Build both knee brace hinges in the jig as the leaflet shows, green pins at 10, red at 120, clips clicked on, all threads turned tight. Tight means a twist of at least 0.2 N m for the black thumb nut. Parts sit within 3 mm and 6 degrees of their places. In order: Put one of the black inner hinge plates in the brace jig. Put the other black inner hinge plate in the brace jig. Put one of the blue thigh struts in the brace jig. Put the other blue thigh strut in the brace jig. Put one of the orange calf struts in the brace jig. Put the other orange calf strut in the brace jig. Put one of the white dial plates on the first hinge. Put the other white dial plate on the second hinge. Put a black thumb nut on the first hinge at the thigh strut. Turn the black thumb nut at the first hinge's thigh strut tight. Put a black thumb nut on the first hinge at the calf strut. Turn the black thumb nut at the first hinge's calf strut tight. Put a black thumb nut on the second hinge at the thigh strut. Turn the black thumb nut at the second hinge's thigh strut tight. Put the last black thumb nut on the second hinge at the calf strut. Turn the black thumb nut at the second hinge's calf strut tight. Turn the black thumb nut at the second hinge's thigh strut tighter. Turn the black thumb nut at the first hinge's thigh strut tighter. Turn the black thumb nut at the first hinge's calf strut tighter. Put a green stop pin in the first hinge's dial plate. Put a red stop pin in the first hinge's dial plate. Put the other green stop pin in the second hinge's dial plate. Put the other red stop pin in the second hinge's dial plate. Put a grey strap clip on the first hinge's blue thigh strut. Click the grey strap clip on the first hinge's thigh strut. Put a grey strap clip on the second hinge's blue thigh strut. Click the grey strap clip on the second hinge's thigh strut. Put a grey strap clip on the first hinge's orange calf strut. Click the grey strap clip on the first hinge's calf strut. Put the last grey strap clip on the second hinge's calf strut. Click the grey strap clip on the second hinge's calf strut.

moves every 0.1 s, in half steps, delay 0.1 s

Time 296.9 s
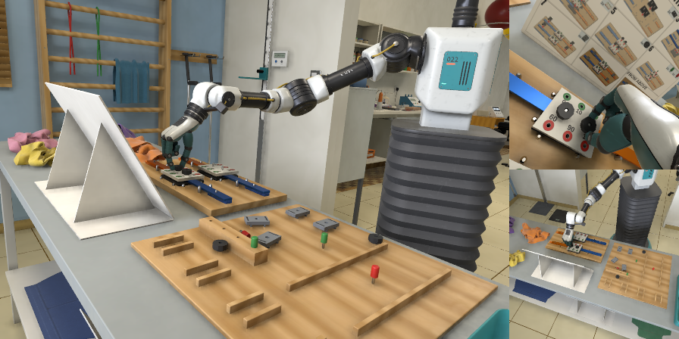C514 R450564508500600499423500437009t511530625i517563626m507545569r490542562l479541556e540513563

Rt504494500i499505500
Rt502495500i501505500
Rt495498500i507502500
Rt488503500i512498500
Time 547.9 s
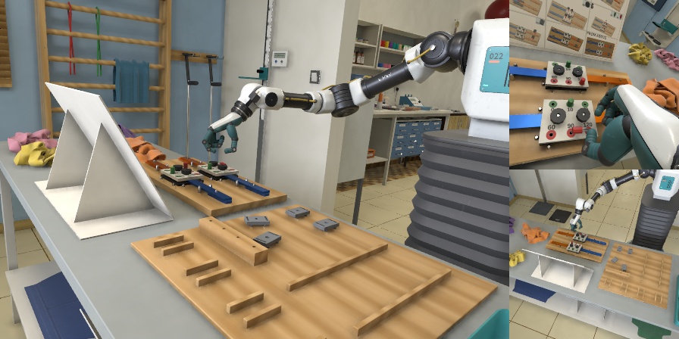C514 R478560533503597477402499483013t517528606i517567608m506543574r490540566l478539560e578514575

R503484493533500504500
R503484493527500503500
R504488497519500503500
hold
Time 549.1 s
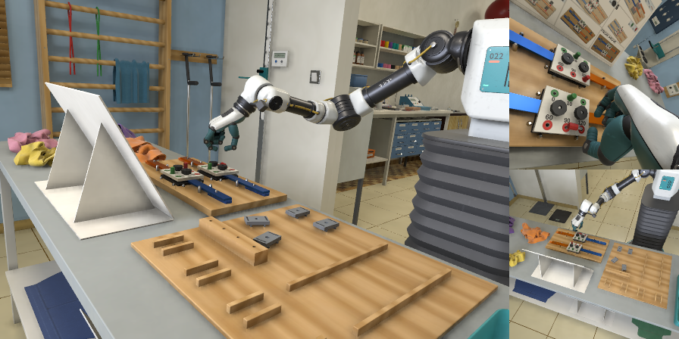C514 R478558532494599516405499469008t517531605i518564607m506543573r490540565l479539559e577524563

R509502492529474513500t500500501i500500501m500500501r500500501l500500501
R509502492529474513500t500503500i500498500m500500499r500500499l500500499
R509502492527476515500t500499501i500501501m500500501r500500501l500500501
R509502492526474518500
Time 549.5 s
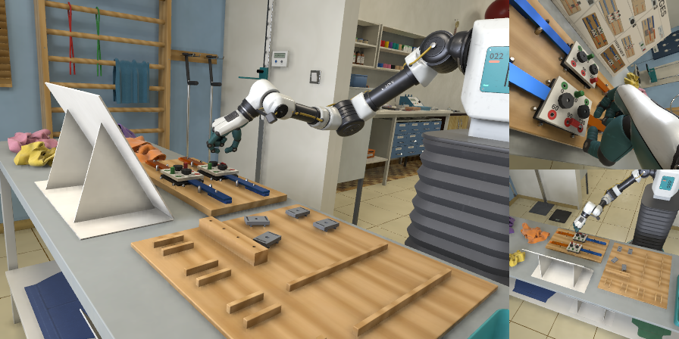C514 R479559531482593533412499452006t517532606i518562607m506543573r490540565l479539559e580528561

R511504494526474518500
R509504494524476518500
R509504494519480517500
R507504495515484514500
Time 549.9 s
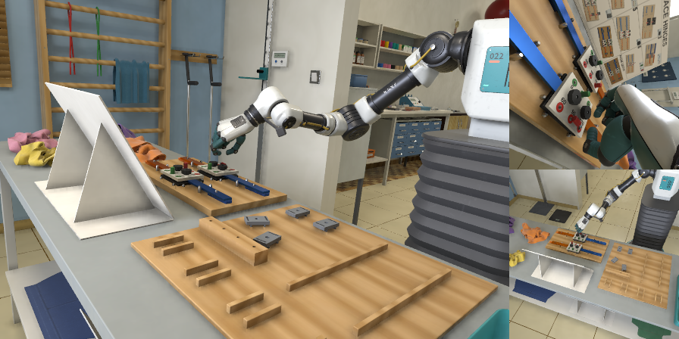C514 R480560530464583543421498438008t517531606i518563608m506544574r490540566l478539560e584531562

hold
R502498500502496502500
hold
hold
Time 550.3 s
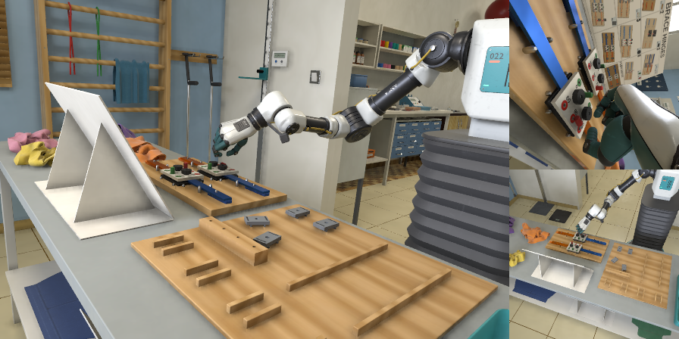C514 R480560530458579545425498433008t517531606i518564608m506544574r490540566l478539560e587533563

hold
R502508498500500502500
R502520498
R502526498500498502500
R502520498
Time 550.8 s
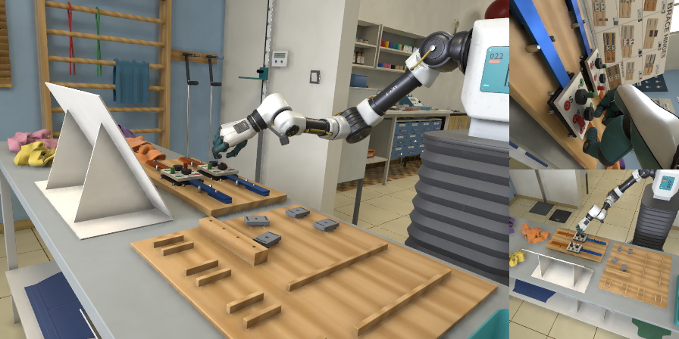C514 R480563530458579545426498433008t517531606i518564608m506544574r490540566l478539560e588534562

R502516500
R504514499
R504510499
R502512502
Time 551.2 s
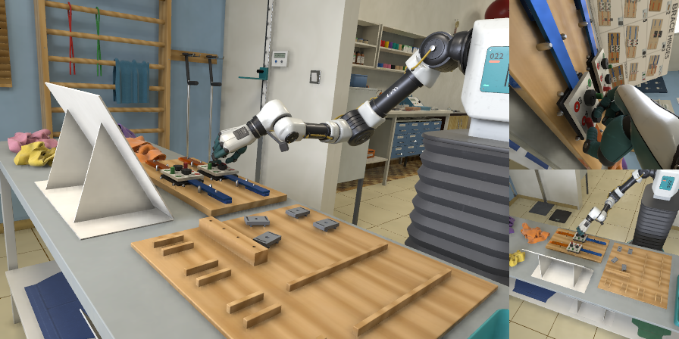C514 R480567529456579544426497432008t517531606i518563607m506544574r490540566l478539560e589535561

hold
hold
hold
Rt500505500i500496500
hold
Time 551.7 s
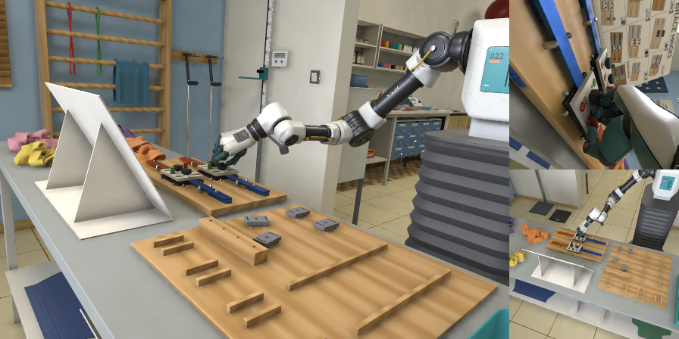C514 R480568530457579544426497433008t517530606i518563607m506544574r490540566l478539560e589536560

Ri500495500
Ri500495500
Rt500501500
Rt500498499i500499499
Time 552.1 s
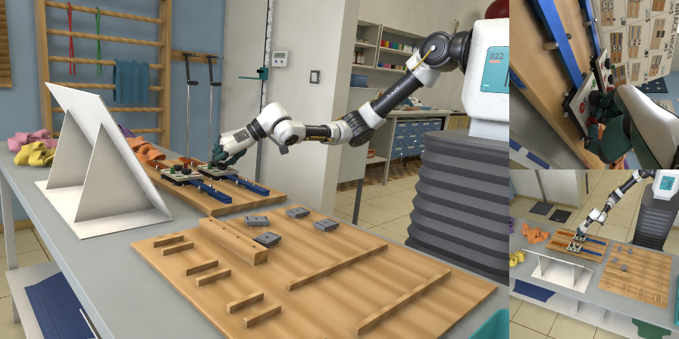C514 R480568529457579544426497432002t517535606i518560608m506544574r490540566l478539560e589536560

R502498502t501501498i501497498m500500498r500500498l501500498
Rt501503498m500500497r500500497
Rt501503499i501497498m500500497r500500497l501500497
Ri500497499m500500497r500500497
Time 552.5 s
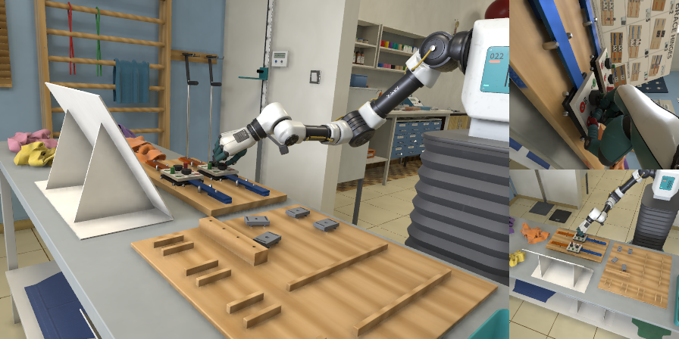C514 R480568530457579544426497433001t518535605i519558607m506544572r490540564l479539558e589536560

Rt500501500i500498500m500500497r500500497l500500498
Rm500500497l500500498
R502494500r500501498l500501498
R502492500
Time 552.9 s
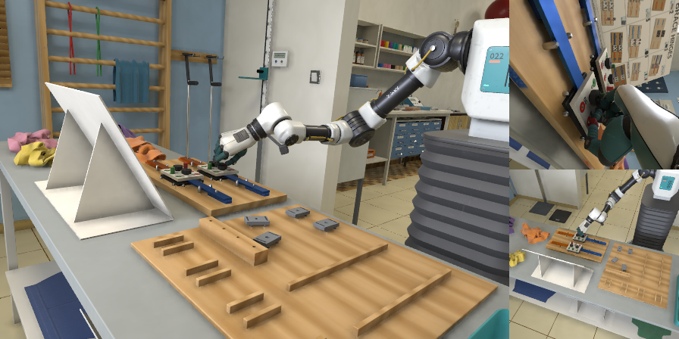C514 R480568530457579544426497433001t517534606i519558607m506544568r490540561l479539555e589536560

R502486500t500502499i500498499
R502480500
R502476500
R502476500
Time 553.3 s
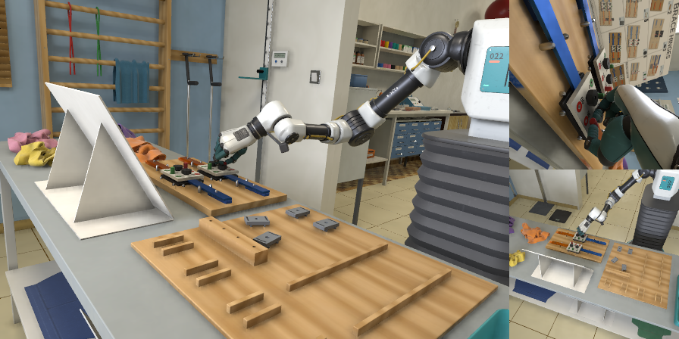C514 R480566530457579544426497433001t517534606i518557608m506544567r490541560l479540554e588535561

R499474496
R495472493
R495476493
hold
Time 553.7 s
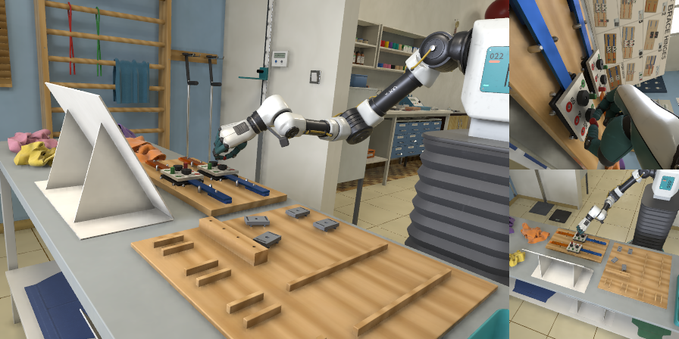C514 R479562529457579544426497433001t517534606i518557608m506544567r490541560l479540554e587534562

hold
hold
R501494504487506494500
R499494506473510487500
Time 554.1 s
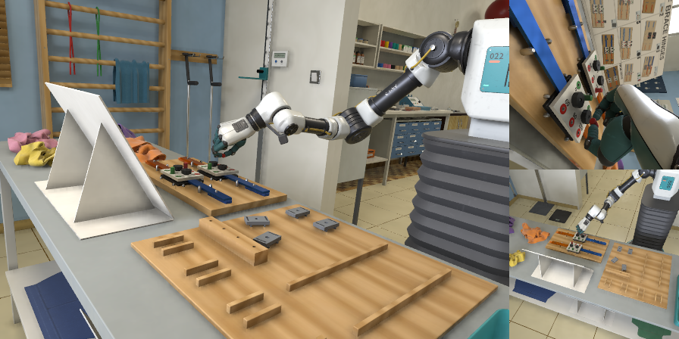C514 R479561529457579544426497433001t517534606i518557608m506544567r490541560l479540554e586534561

R497492509467512484500
R499494506466512482500
R499492506464512482500
R499492506465512484500
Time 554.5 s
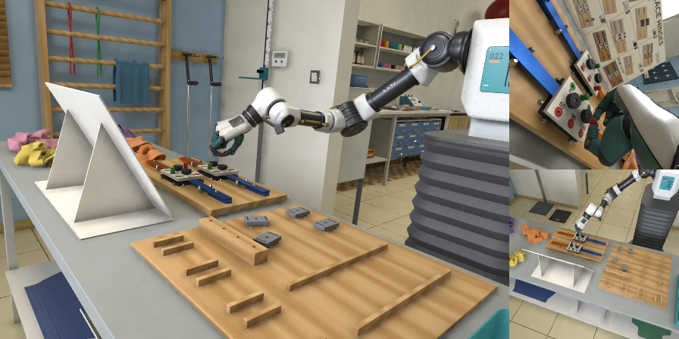C514 R478561530470591528420492441001t517534606i518557608m506544567r490541560l479540554e583526568

R499492508465510484500
R501494508465510484500
R499494508465512484500
R499498508464512482500
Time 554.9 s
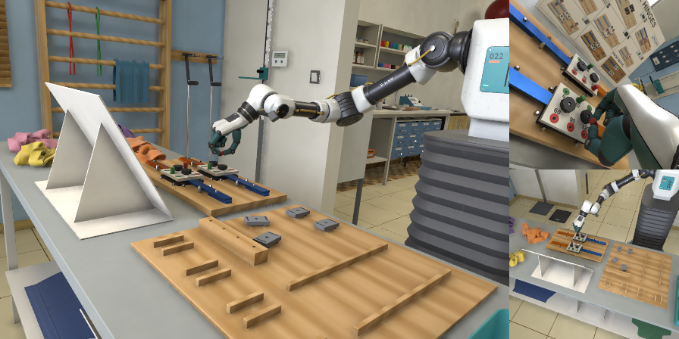C514 R478560530480598509415488448001t517534606i518557608m506544567r490541560l479540554e581520573

R499496506464512482500
R501498506465512484500
R501498506465512484500
R499500508465512484500
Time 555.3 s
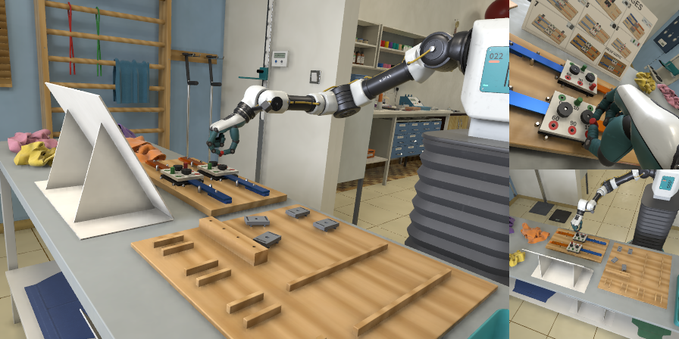C514 R478561531492599486410487459001t517534606i518557608m506544567r490541560l479540554e580514576

R499502508467510484500
R501502506467510484500
R501502506465512484500
R501502506465512484500
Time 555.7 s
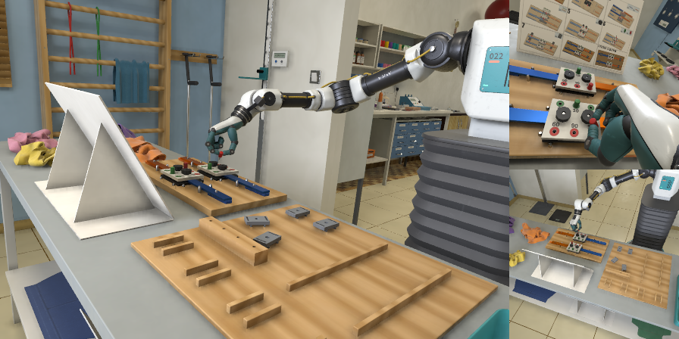C514 R478562532502592460405489470001t517534606i518557608m506544567r490541560l479540554e578510578

R501502506464512482500
R501504506464512482500
R501504506464512482500
R503506506469510485500
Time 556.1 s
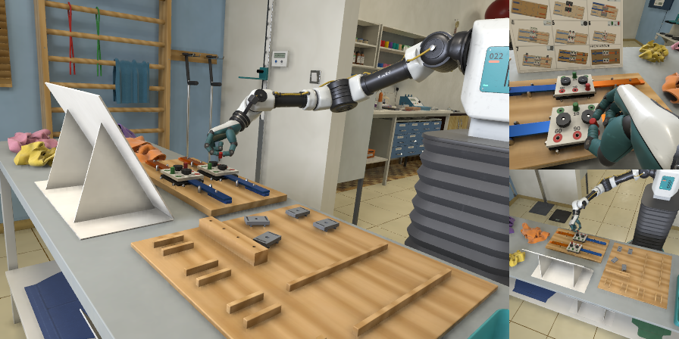C514 R478562532507580441402494479001t517534606i518557608m506544567r490541560l479540554e577510576

R502500502480506489500
hold
hold
hold
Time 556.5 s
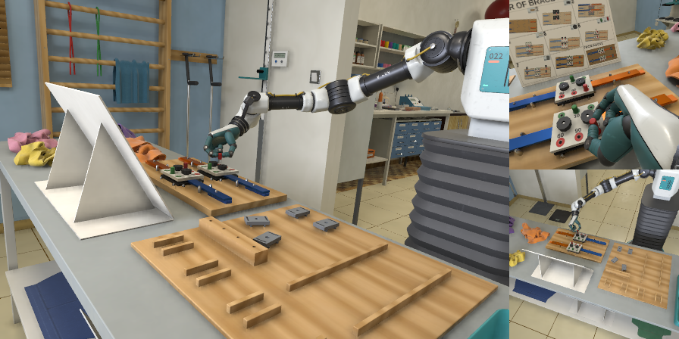C514 R478563532510570429401498485001t517534606i518557608m506544567r490541560l479540554e576511574

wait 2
R504498499
R506500497
R506500497
R504500497
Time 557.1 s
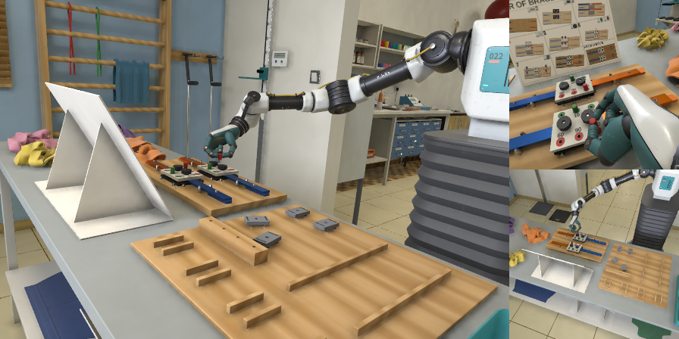C514 R478564532510570429401498484001t517534606i518557608m506544567r490541560l479540554e576511574

R504502497
R504504497
R504502499
hold
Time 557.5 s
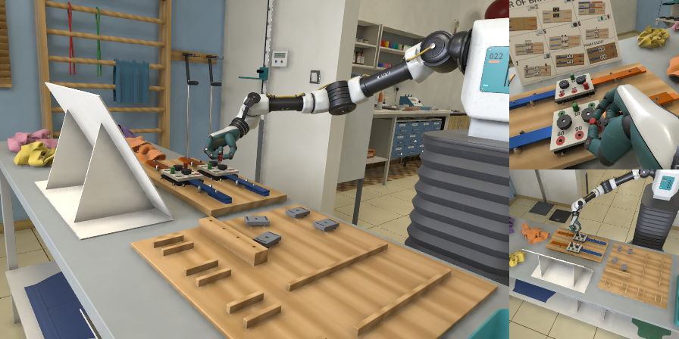C514 R478565532510570429401498484001t517534606i518557608m506544567r490541560l479540554e576512573

hold
hold
hold
hold
R504494497
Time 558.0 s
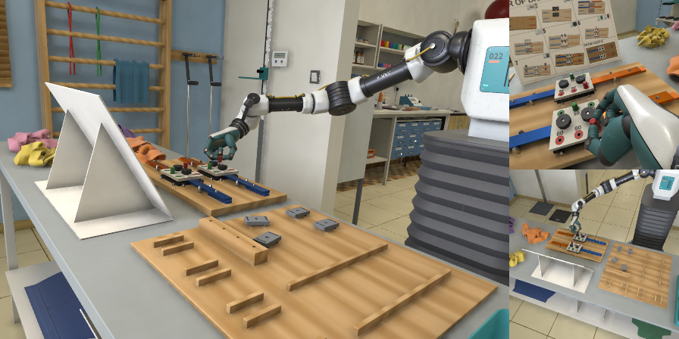C514 R478565532510570429401498484001t517534606i518557608m506544567r490541560l479540554e576512573

hold
hold
hold
R504496499
R504498501
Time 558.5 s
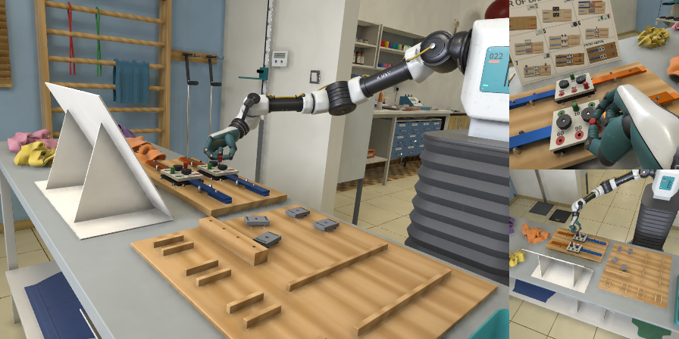C514 R478565532510570429401498484001t517534606i518557608m506544567r490541560l479540554e576512573

R504500501
R502502502
R502502502
R502502502
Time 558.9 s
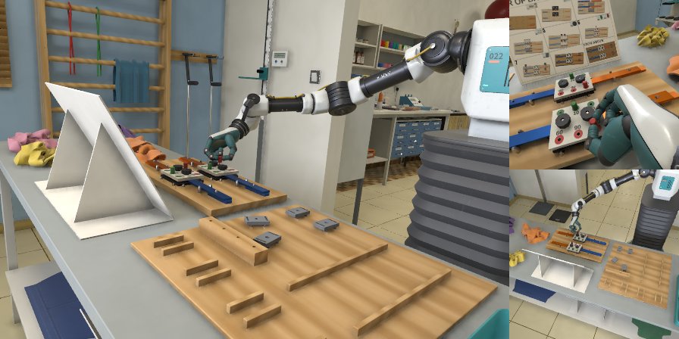C514 R478566532510570429401498485001t517534606i518558608m506544567r490541560l479540554e575513573

R504502501
R504502499
R504502499
hold
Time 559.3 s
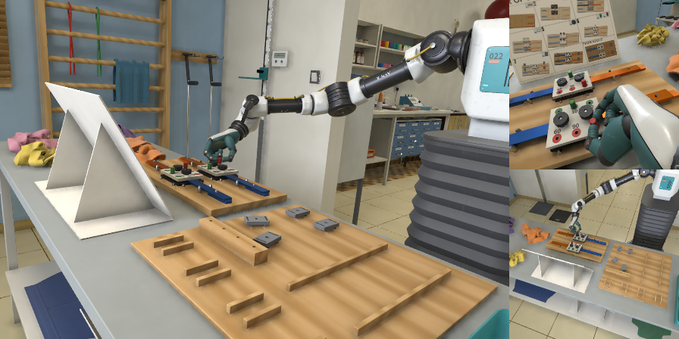C514 R478567533510570429401498484001t517534606i518558608m506544567r490541560l479540554e575513572

hold
hold
Ri500498500m500500501
Rt500501500i500499500m500500501
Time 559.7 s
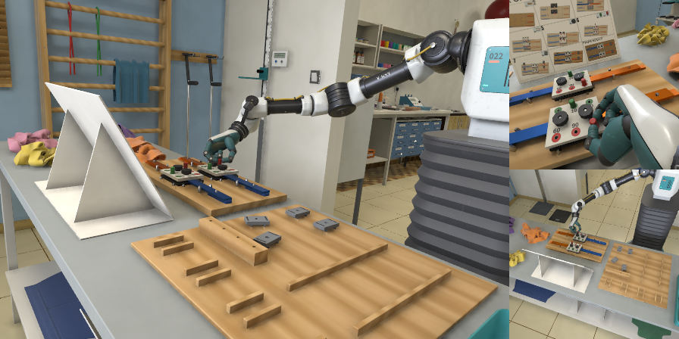C514 R478568533510570429401498484001t517534606i518558608m506544567r490541560l479540554e575514571

Rt500499500i500501500m500500499
Rt500496500i500503499m500500499
Rt500495500i499505499
Rt500495500i499506500m500500503r500500502l500500502
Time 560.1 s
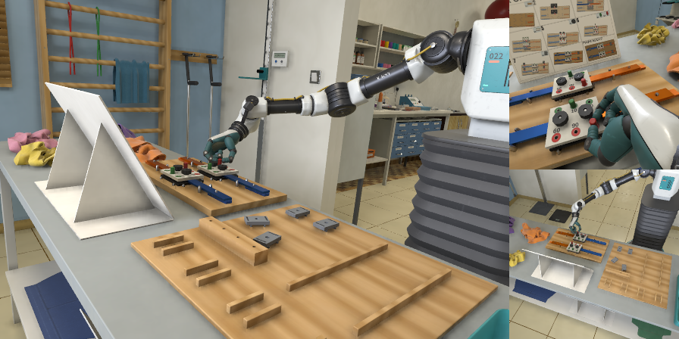C514 R478568533510570429401498484005t517532606i518560607m507544567r490541560l479540554e575514571

Rt500498500m500500505l500499504
Rm500500505
R504494499m500500504r500500502
R504488499l500500502
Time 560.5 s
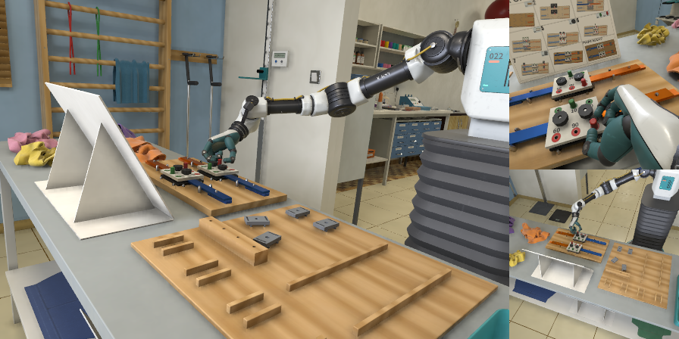C514 R478568533510570429401498484010t517529606i518565608m507543572r490541562l478539557e575514571

R504482499r500500502
R504472497r500500502
R504464497r500500502
R504466499507500503500
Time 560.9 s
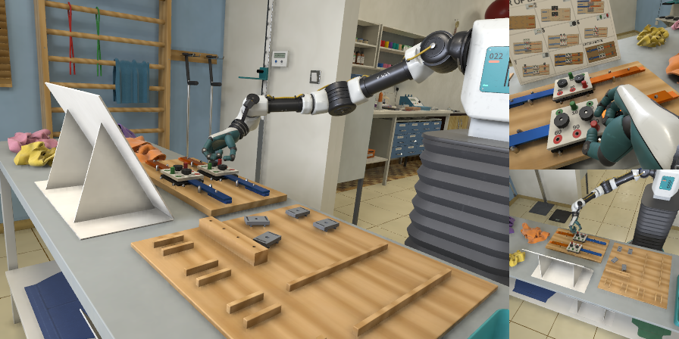C514 R478565533510570429401498485010t517529606i517565608m507543574r490541564l478539559e575512573

R504476497517500503500r500499501
R504486497527500503500
R503488493533500504500
R505486493538500505500
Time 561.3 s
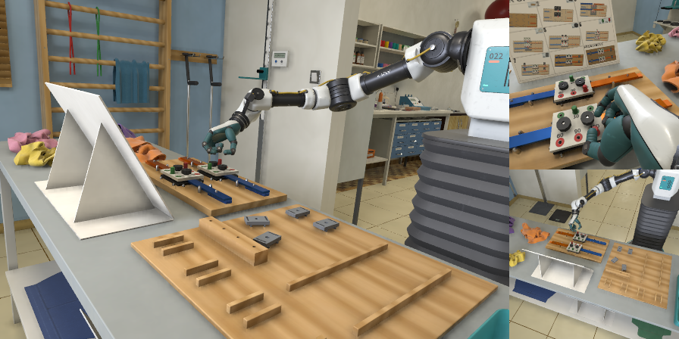C514 R478561533509579439401499484010t517529606i517565608m507543574r490540566l478539559e577509577

R505486493538500507500
R505486493538500507500
R503490493538500505500
R503488491538500505500
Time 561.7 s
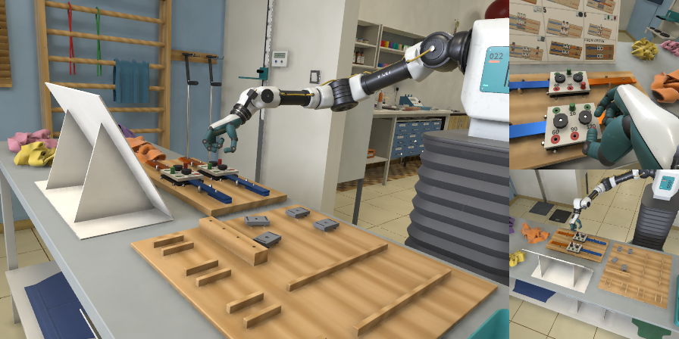C514 R478560533506591458401499484010t517529606i517565608m507543574r490540566l478539559e578510578

R503490493538500505500
R503488493538500507500
R503490493538500505500
R505490493531500504500
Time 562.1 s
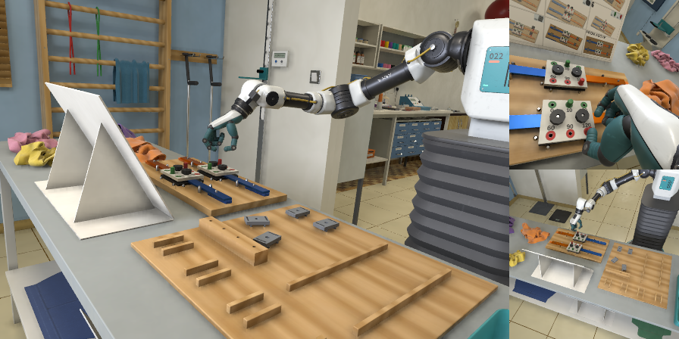C514 R478559532502598483401499484010t517529606i517565608m507543574r490540566l478539559e578516572

R503490495523500504500
R504488497
R502490500504500501500
hold
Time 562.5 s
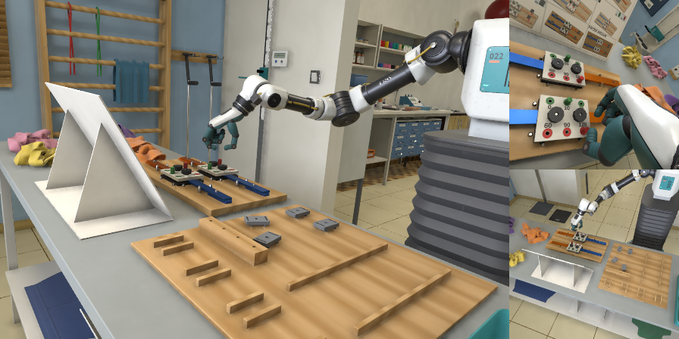C514 R478557532499600499401499484010t517529606i517565608m507543574r490540566l478539559e577521567

hold
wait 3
Rt500499501i500502502m500500501
Rt501494509i499509511m499501511
Rt501479517i501523517m498514535
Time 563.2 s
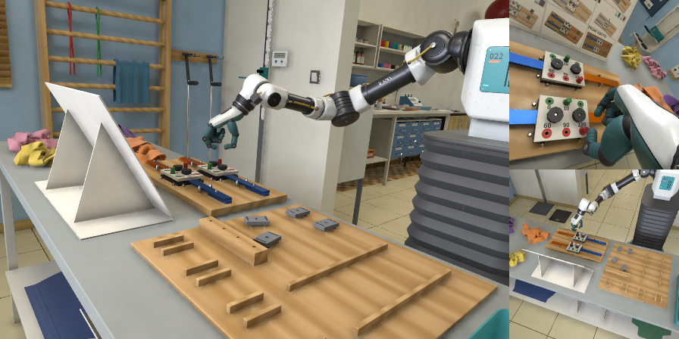C514 R478557532499600499401499484012t517528607i517566609m506543575r490540566l478539559e577521567

Rt501470516i503534513m499537546
Rt499470508i506528504m501557536
Rt498479500i506514499m502542516
Rt497489498i504504499m501526502
